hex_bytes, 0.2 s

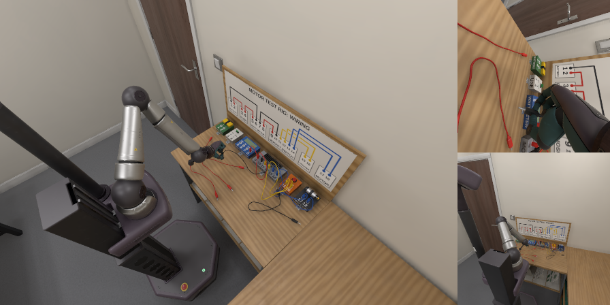R -95 947 694, 60 80 6, -11 1 99, 1, tips 17 35 106, 18 57 108, 7 45 63, -10 43 56, -22 42 50. Base. Camera 1862, -6 80 60, 100 7 0

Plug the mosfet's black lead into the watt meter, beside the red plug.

6BE92891F84865783DFEB80980D7F380A7F07F4800800800800800800800800800800800800
